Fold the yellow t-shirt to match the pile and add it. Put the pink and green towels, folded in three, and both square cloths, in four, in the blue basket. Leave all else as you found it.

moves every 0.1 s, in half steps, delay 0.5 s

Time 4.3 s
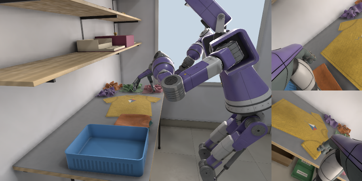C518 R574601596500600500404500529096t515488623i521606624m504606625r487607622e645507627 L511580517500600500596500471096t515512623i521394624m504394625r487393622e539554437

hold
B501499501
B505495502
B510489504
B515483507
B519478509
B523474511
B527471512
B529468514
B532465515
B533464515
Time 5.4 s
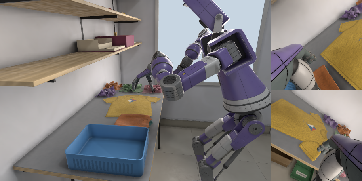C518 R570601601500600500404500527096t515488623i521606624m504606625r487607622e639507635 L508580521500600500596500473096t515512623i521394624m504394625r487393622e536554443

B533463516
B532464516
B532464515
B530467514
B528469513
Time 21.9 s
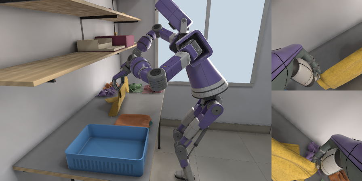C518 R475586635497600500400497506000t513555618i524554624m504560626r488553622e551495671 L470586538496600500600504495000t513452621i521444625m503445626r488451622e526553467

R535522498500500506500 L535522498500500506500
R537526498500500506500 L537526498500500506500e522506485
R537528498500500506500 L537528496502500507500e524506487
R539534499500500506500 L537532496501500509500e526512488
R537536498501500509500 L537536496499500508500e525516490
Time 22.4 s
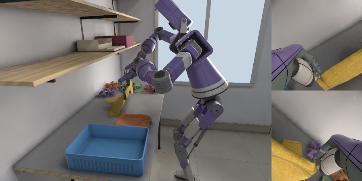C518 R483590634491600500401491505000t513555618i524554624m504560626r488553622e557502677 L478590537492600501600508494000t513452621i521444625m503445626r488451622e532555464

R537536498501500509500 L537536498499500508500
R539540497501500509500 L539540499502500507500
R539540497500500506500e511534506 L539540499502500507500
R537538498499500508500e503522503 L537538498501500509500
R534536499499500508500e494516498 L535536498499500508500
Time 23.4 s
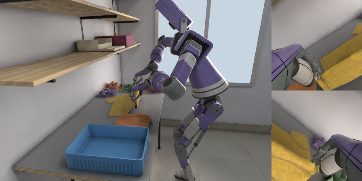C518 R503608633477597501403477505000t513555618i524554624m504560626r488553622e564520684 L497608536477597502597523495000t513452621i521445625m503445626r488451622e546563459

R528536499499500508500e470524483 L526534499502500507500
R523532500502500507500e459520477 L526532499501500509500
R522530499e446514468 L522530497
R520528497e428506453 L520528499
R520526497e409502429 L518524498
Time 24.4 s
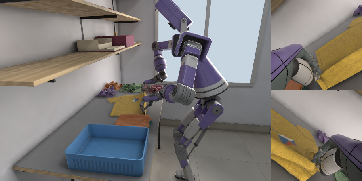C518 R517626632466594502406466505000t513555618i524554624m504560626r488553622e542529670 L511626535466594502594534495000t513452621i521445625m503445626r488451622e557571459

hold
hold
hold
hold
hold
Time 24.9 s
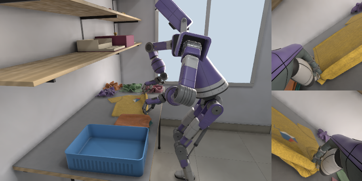C518 R518627633466594502406466505000t513555618i524554624m504560626r488553622e535529662 L515630535466594502594534495000t513452621i521445625m503445626r488451622e558572460

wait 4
R513500500499500491500e512490515 L510498497500500489500
R525500501498500482500e524480528 L517496495499500480500
R528500499497500478500e529476532 L520496497498498476500
R526500499498500476500e528474529 L520496499498498476500
R522502499498500476500e525474526 L516498497498500476500
R518502498497500478500e522478521 L514498497499500478500
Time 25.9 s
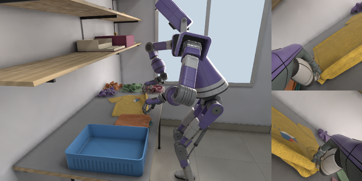C518 R518628632467594502406467505000t513555618i524554624m504560626r488553622e535528663 L515630535467594502594534495000t513452621i521445625m503445626r488451622e558572459

R518504498498500482500e518486515 L513502498500500483500
R515504499499500485500e517492512 L513504500499500485500
R513508500500500487500e510496508 L513504500498500487500
R510510501500500489500e506498506 L511506500500500489500
R504506499500500494500e501498503 L506504500500500494500
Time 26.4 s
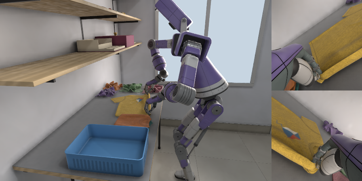C518 R525628632485599501401485505000t513555618i523554624m504560626r488553622e541523669 L520629534486599501599514495000t513452621i521445625m503445626r488451622e556570458

hold
R500498500
hold
Rt507520487i496482491
Rt505510494i497489494m501491495r500504500 Lt505482490i499516493m502507496r499496500
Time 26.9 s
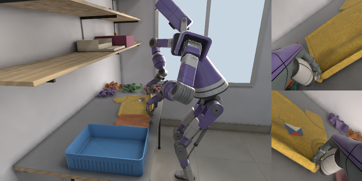C518 R530630632499600500400499505000t513555618i523554624m504560626r488553622e545521672 L524631534500600500600500495000t513451621i521445625m503445626r488451622e555569458

Rt503489503i498503499m500500498r500509500 Lt503504500i500500498m501496498r500492500
Rt502473506i499512501m500506499r500510499 Lt502520504i499489500m501489500r500481501
Rt503469508i499514502m500507500r500509500 Lt501524504i498487500m500488500r500486500
Rt504469506i498512501r500508500 Lt501521503i499489500r500491500
Rt501489501i499504500 Lt500508501i500496500m500497500r500497499
Rt500499500
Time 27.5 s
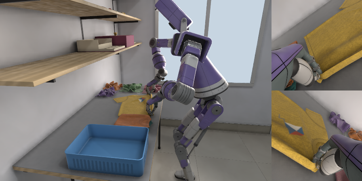C518 R530630632499600500400499505000t513555618i523554624m504561626r488555622e545521672 L524630534500600500600500495000t514451621i522445625m504444626r487449622e555569458

Rt499504500 Lt500499500
Ri500499500m500499500 Lt500499500
Li500501500
hold
hold
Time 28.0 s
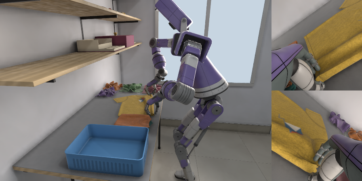C518 R530630632499600500400499505030t516523624i521568625m504568625r488568621e545521672 L524630534500600500600500495028t515475625i521432625m504432625r487432621e555569458

R498490499t500499500i500501501m500501500r500501500 L498488499t500501500i500499500m500499500r500499500
R497478501t500498500i500502501m500503500r500502500e517482512 L498474499t500503500i500497500m500497500r500497500
R496470501t500496500i500503500m500504500r500504500e534478525 L496468501i500496500m500496500r500496500
R494470500499500497500t500499500i500501500m500502500r500501500e536478524 L493468502498502499500m500498500r500498500
R487470500t500497500i500503500m500503500r500503500 L489468500t500502500i500497500m500498500r500498500
R483470500t500499500i500502500m500501500r500501500 L483468500t500502500m500498500r500498500
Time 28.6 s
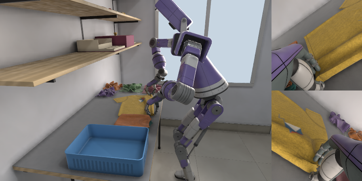C518 R530629632499600500400499505026t515526625i521568625m504567625r488568621e545520673 L524630534500600500600500495027t515474625i521433625m504432625r487432621e555568458

R475468499t500497500i500503500m500503500r500503500 L474468501t500503500i500498500
R467468499t500499500i500501500m500501500r500501500 L465468502m500498500r500498500
R456466499t500497500i500502500m500502500r500502500 L456466503t500502500i500498500m500498500r500498500
R449468499t500498500e500470494 L450466503t500502500i500498500m500498500r500498500
R441468498t500497500i500502500m500502500r500502500e501474492 L443466505t500502500
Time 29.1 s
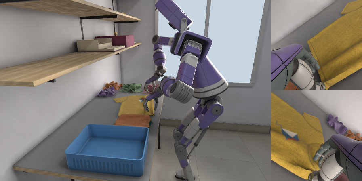C518 R527621632500600499400500506034t515522625i521572626m504572625r488572622e551513677 L522621534500600500600500494035t515478625i521428625m504428625r487428621e552566457

R434466500t500499500e502476494 L437466505t500502500i500498500m500498500r500498500
R429464498t500498500i500502500m500502500r500502500e494472487 L428466504t500502500
R429464498e492476487 L428466504
R454478498e498492495 L454480503
Re499498497 L482492502
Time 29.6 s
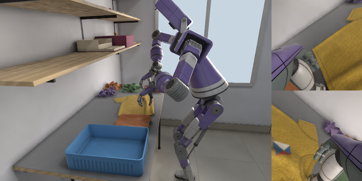C518 R515613632501600499400501506040t515519625i521574626m504574626r488575622e551504674 L510612535500600499600499494041t515481625i521425625m504425625r487425621e546563459

hold
hold
hold
hold
hold
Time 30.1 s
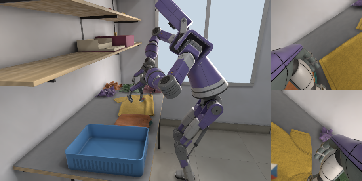C518 R501606631501600499400501506043t514518625i521576626m504576626r488576622e550500672 L496606536501600499600499494044t515483625i521424625m504424625r487423621e539560461

R500502500
hold
L498502499
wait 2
Re509512510
Re528532529
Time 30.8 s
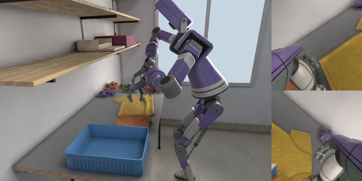C518 R502606631501600499400501505043t514518625i521576626m504576626r488576622e550500672 L497606536500600499600500494044t515483625i521424625m504424625r487423621e539560461

Re539550539
Re543552534 L500498500
Re540552531
Re539556527
Re535550521
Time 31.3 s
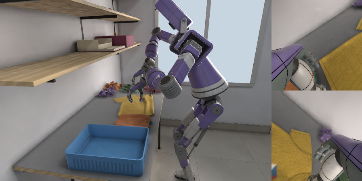C518 R502606631501600500400501505043t514518625i521576626m504576626r488576622e552503675 L496606536500600499600500494044t515483625i521424625m504424625r487423621e539561461

Re536550519
Re529548513
Re524540509
hold
hold
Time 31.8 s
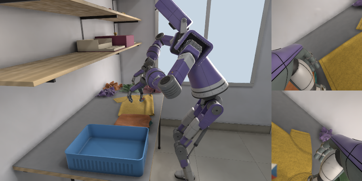C518 R502606631501600500400501506043t514518625i521576626m504576626r488576622e562517683 L496606536500600500600500494044t515483625i521424625m504424625r487423621e539560461

hold
R477524505499500502500 L478526503
R457550508e450502480 L458550504501500503500e495512513
R450560508501500503500e434496470 L449558505e494514517
R453550507e439496470 L454552505501500503500e494516517
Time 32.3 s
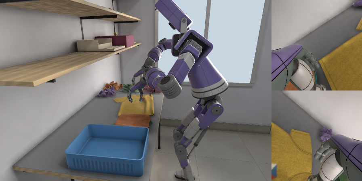C518 R502606631501600500400501505043t514518625i521576626m504576626r488576622e567525685 L496606536500600499600500494044t515483625i521424625m504424625r487423621e539560461

R462548505e449502471 L463550504e496518518
R471544504499500502500e458508474 L471546503501498503500e498518516
R478540503501500504500e466508477 L478540503e500514513
R487538502e471510479 L487538502501500503500
R493532502e480510484 L494532500
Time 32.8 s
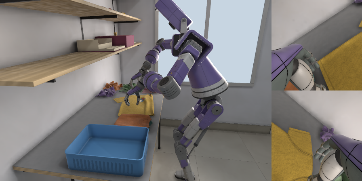C518 R493616633499600500400499505043t514518625i521576626m504576626r488576622e555525679 L488615537499600500600501494044t515483625i521424625m504424625r487423621e538563464

R497530501e480510484 L498530499
R500526500e483506488 L500526500
R500520500e483502488 L499520502
R500512500e487500489 L500512500
R502508501e492500493 L500508500
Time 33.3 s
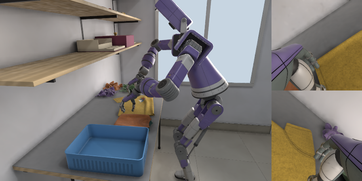C518 R487627634497600500400497505043t514518625i521576626m504576626r488576622e547527673 L482627537498600500600502495044t515483625i521424625m504424625r487423621e538567467

R500504500e495500496 L500504500
R500504500t501500500e497502497 L500504500
Re497502497
R500504500 L500504500
Lt501500500
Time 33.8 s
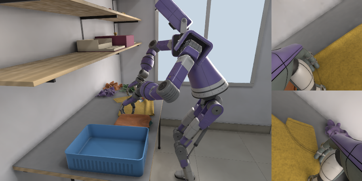C518 R487632634497600500400497505043t514518625i521576626m504576626r488576622e543527671 L482632537498600500600502495044t515483625i521424625m504424625r487423621e539569468

Rt501503500i500497500m500497500r500497500 Lt501497500i500502500m500503500r500503500
Rt501510498i500494499m501497499r500493500 Lt501492499i500503500m500502500r500506500
Rt502520496i499488498m501494499 Lt502479496i500511499m500506499
R500504500t502526494i499486497m500493498r500495500 Lt503466490i499517496m500509497r500504500
Rt501515497i500491498r500496500 Li499515496m500510497r500503500
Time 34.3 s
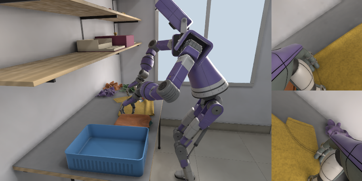C518 R487632634497600500400497505043t515518624i521576626m504576626r488576622e542527670 L482632537498600501600502495044t515483624i521424625m504424625r487423621e539569468

Rt500503500i500497500m500496500r500495500 Lt501490497i500507498m500507499r500505500
Rt499495503r500494500 Lt499506504i500500501m500503501r500506500
Rt499494502i500501501 Lt499510505i500498502r500505500
Rt500493502i500503501m500500501r500499500 Lt499511504i500496502m500499501r500502500
Rt500491502i500506501m500503501r500505500 Lt499514504i501493502m500496501r500497500
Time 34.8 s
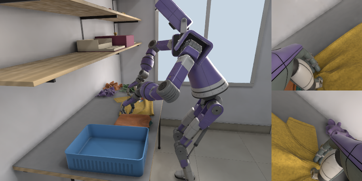C518 R487633634497600500400497505009t516540620i520562623m504568624r488569622e542528670 L482633537498600500600502495002t517453617i520440622m504433623r487430621e539569468

R500502500t499489502i500507501m500504501r500507500 Lt499515503i501492501m500494501r500494500
Rt499489502i500506501r500506500 Lt499512502i500493501m500494501
Rt499490502 Lt499510501i500494501
Rt500490501 Lt500508501m500497501
Rt500491501 Lt500508501r500499500
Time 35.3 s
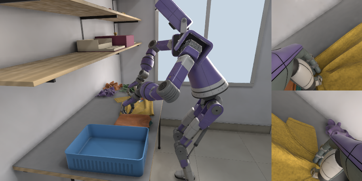C518 R487633634497600500400497505017t516533623i521564625m504567625r488564622e542528670 L482633537498600501600502495013t516464622i521437624m504435624r487435621e539569468

Rt500497501i500497500m500497500r500497500 Lt500501501i500501500m500501501r500503500
Rt501508499i500495499m500497499r500494500 L500504500t501494499i500504499m500502499r500505500
Rt502520495i500489497m500494498 Lt502477494i500513497m500506498
Rt503531489i500484495m500492497r500496500 Lt504463485i499520493m500510496
Rt502521492i500489497m500494498r500497500 Lt504466485i499519494m501510497r500502500
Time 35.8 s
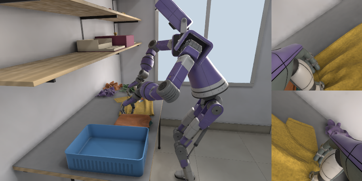C518 R486632634497600500400497506029t515525624i521570625m504570626r488570622e542527670 L482632537498600501600502495032t515476624i521429625m504429625r487430621e539569468

Rt500504499i500497500m500497500r500497500 Lt502485494i500510497r500503500
Rt500498501i500499500m500500501r500497500 Lt501498501i500507499m500502501r500504500
Rt500500501i500497500m500499501r500497500 Lt500499501m500503501r500505500
Rt499498502i500498500r500497500 Lt500502502i500505499r500505500
Rt500507498i500494498m500497499 Lt500497500i500507499m500504500r500504500
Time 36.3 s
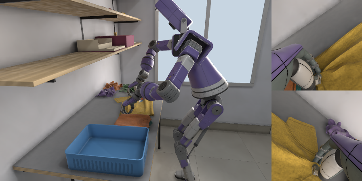C518 R487633634497600500400497505000t517545619i521559623m504561623r488564622e542528670 L481633537498600500600502495000t517450616i520441622m504439622r487435621e539569468

Rt502515493i499489496m500494498r500497500 Lt500498500i500506499r500503500
R500502500t503525487i499483493m500491497 Lt502487494i499512496m500506498r500503500
Rt504526485i499481492m500491496 Lt503481490i499516493m500508497r500503500
Rt504527485i499480492r500499500 Lt504477487i499519492m500508497
Rt504527484i499479491m501490496r500498500 Lt505478487i499520491m500507497r500502500
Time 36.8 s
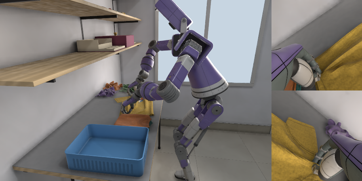C518 R487633634497600500400497506001t516544621i521559624m504560624r488559622e542528670 L481633537498600501600503495000t516452619i521444623m504441624r487442622e539569468

Rt504527484 Lt505478487m501507497r500502500
Rt505528483i502478490m501490496r500498500 Lt505478486i498520490m501507497r500502500
Rr500498500 Li501522490r500502500
Lm500508497
Rm501490496
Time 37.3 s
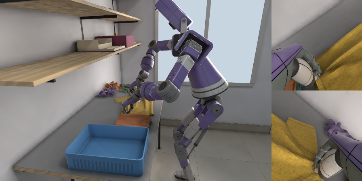C518 R487633633497600500400497505000t515546621i518559624m504558624r488556622e542528670 L482633537498600501600503495000t515448618i522445624m504447623r487446622e539569468

hold
Ri504477491 Lt506477485i499522489r500501500
Rt506529483
R502492501499500497500i503477490 L504492501499500497500t506477486
R507480498498500493500m500490495r500499500 L506480500499500496500i497521490m501508496
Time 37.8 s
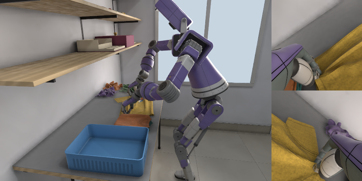C518 R487633634497600500400497505000t514546621i516559624m504557624r488554622e542528670 L481633537497600501600503495000t514448618i520444625m503448623r487448622e539569468

R507470498498500493500t505530482i501476489m500490495 L506470500500500494500
R507468498501500492500i498476489 L507468498499500491500t505478486r500501500
R506470500501500492500m501490496r500499500 L507470498499500491500i497521490
R506470500501500492500 L507470498500500494500
R508470501498500493500 L506470500500500494500t506477485i497522489
R508468501499500491500t504530482m501490495r500499500 L506470500499500491500r500499500
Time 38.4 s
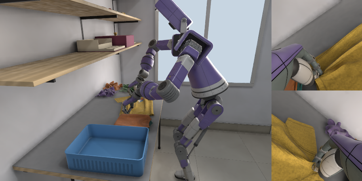C518 R488630634500600499400500506000t517546621i522558625m504556624r488553622e543523671 L483630537500600500600500495000t515446618i523446624m503448623r487449622e538568468

R508470501501500492500 L508470501499500491500
R506470500501500492500i498475489 L507470498498500493500t504483489i498518492m502506498
R506470500499500491500e505470498 L507470498498500493500t503490494i499513495m501504499
R506468500498500493500e511478504 L506470500501500492500t502498497i501509497m501502499
R504480499499500496500t504531482i499474488m500489495r500499500e511484506 L506480502t500505500i502505499m500499500
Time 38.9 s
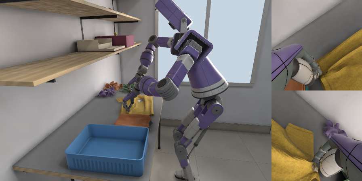C518 R490622634507600499400507506000t517546621i522558625m504555624r488552622e543514670 L485622537507600500600493495000t514446618i522445625m503449623r487450622e536564466

L504494499t499511503i499500501m500497502
Rt504531481 Li499499501m500497502
Lt498516504i500500501
Rm502490495 Lt499508502i500502500m500503500
Lt500505501i499503499m500503500
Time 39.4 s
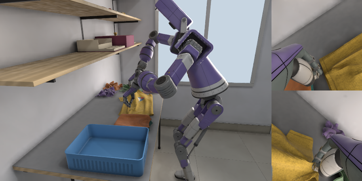C518 R492614634513599499401513506000t516546621i520558626m504555624r488551622e544507670 L487614537514599500599486495000t515448618i524446625m504449623r487449622e535562466

Lt501502501i499503499
hold
Lt501501501i500501500
L499502502t500502501i500494500m500492500r500491500
L494508506499500502500t500502501i500491501
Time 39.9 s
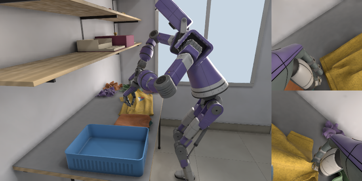C518 R492613634514599499401514506000t517548621i522559626m503554624r488551622e544506670 L487614537514599500599486495001t513463622i523446627m504448625r487449622e535561465

L490516511499500504500t500500501i499493500r500494500
L488520515500502506500t501505500i499492499m500492500r500493500
L488520515500502506500t501501500i499498499m500497500r500497500
L489520513500500506500t501507500i500493499m500493500r500493500
L490520509500500506500t500503500i500497500m500497500r500497500
L490518509502500507500t500508500i500493500m500492500r500493500
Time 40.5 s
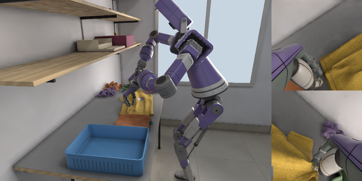C518 R492613634514599499401514506000t517548621i522559626m503554624r488551622e544506670 L486615538513599499599487495009t514466624i522442626m504442625r487441622e534562467

L492518510502500507500t500503500i500498500m500497500r500497500e498506506
L494520506500500506500t500507500i500493500m500493500r500493500
L494518504500500506500t500503500i500497500m500498500r500497500
L497516503500500506500t500507500i500492500m500493500r500493500
L499518502500500506500t500511500i500489500m500489500r500489500
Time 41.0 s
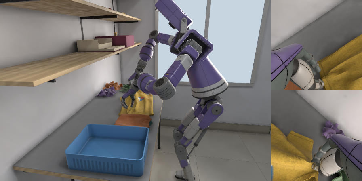C518 R492613634514599499401514506000t517548621i522559626m503554624r488551622e544506670 L483620541507600499600493494022t515472624i521435625m504435625r487434622e534566470

L501520503t500512500i500488500m500488500r500488500
L499520502
L500520500
L501518498
L500516500
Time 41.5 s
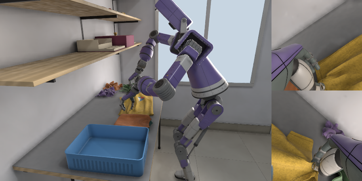C518 R492613634514599499401514506000t517548621i522559626m503554624r488551622e544506670 L481625542501600499600499494039t515480624i521426625m504426625r487426622e535568471

L500514500
L500512500
L500508500
L500508500
L500506500
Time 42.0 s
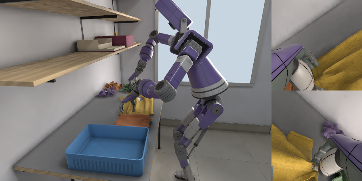C518 R492613634514599499401514506000t517548621i522559626m503554624r488551622e544506670 L481630543500600499600500494059t515490624i521416625m504416625r487415622e536570472

L500506500
hold
Lm501499501
hold
Lt501500501m501498501
